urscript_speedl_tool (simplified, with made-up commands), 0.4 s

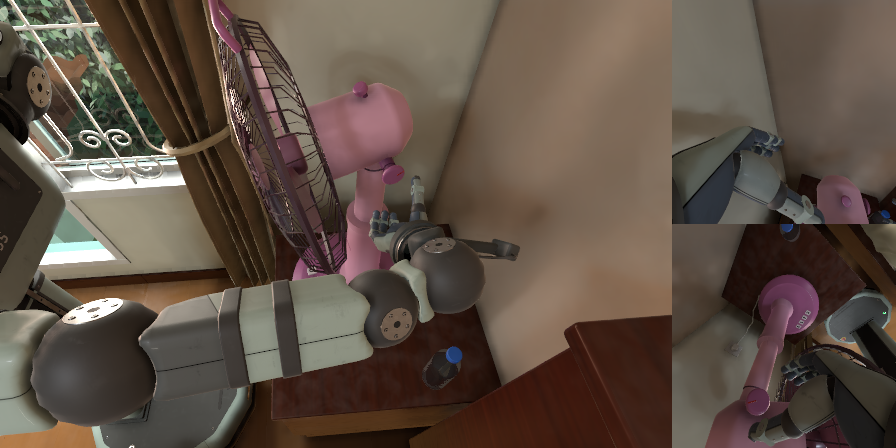R 95 403 331, 7 3 100, -32 95 -1, 70, tips 13 -2 104, 18 81 106, 3 80 105, -10 81 102. L -43 100 558, 43 77 -48, -66 -9 -74, 81, tips 13 10 103, 18 -89 104, 3 -89 105, -11 -90 102. Camera 1514, 0 81 59, 100 1 0

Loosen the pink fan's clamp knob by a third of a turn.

right: speedl(in_tool([-0.001, -0.001, 0.006, 0.03, -0.01, 0.00]), a=5)
right: rq_move(35)
right: set_thumb([0.000, 0.000, 0.000])
right: set_index([0.000, 0.000, 0.000])
right: set_middle([0.000, 0.000, 0.000])
right: set_ring([0.000, 0.000, 0.000])
left: speedl(in_tool([-0.001, 0.001, -0.002, 0.00, 0.00, 0.00]), a=5)
left: rq_move(0)
left: set_thumb([0.000, 0.000, 0.000])
left: set_index([0.000, 0.000, 0.000])
left: set_middle([0.000, 0.000, 0.000])
left: set_ring([0.000, 0.000, 0.000])
